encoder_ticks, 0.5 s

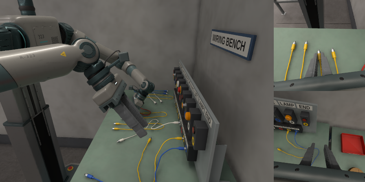R joints 79 71 -80 123 59 -70 56, 622 -390 320, 57 1 -82, 1 -100 0, 34. L joints 54 30 -83 83 93 -91 -116, 451 145 20, -57 -13 -81, -23 97 0, 12. Torso joints 859. Base. Camera 667 -794 607, -13 91 -38, 99 12 -3
2947,2859,1137,3452,2714,1250,2681,34,2663,2389,1109,2990,3107,1013,726,12,859,0,0,2048

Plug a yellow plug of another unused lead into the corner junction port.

2948,2859,1137,3452,2715,1249,2681,34,2678,2456,1158,3084,3160,1052,892,1,858,0,0,2048
